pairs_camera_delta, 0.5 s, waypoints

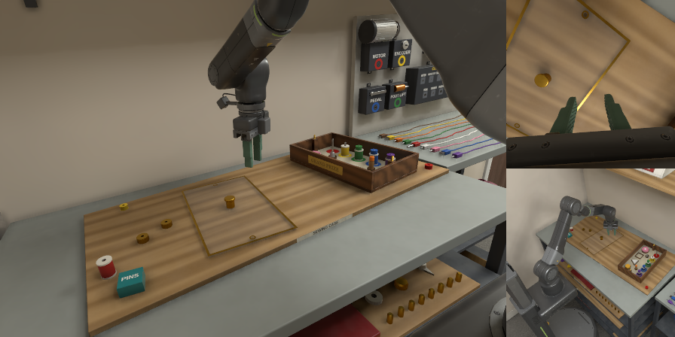R 1 -25 772, 4 91 40, 46 -38 81, 40. Base. Camera 381, -9 -92 -38

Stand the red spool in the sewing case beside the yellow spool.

position x=-130 y=+67 z=-121 rotation rx=+1.2 ry=+1.1 rz=+2.5 | base forward=+0 left=+0 turn_left=+0.0
